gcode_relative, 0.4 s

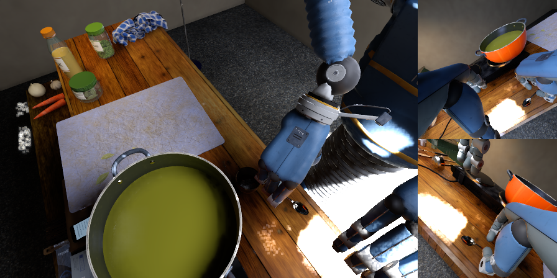R 688 39 37, 5 6 -100, 96 28 7, 7, tips 30 51 176, 32 99 178, 11 70 119, -18 64 107. L 643 215 190, 0 0 -100, -100 0 0, 154, tips 27 17 196, 37 -167 198, 7 -168 200, -22 -169 194. Camera 958 172 649, -24 -52 -82, -87 50 -6

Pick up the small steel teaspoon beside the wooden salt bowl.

T1 G91 G1 X4.5 Y-7.6 Z-19.3 A-0.8 B-0.3 C-0.2 S7.3
T2 G91 G1 X0.3 Y0.1 Z-0.2
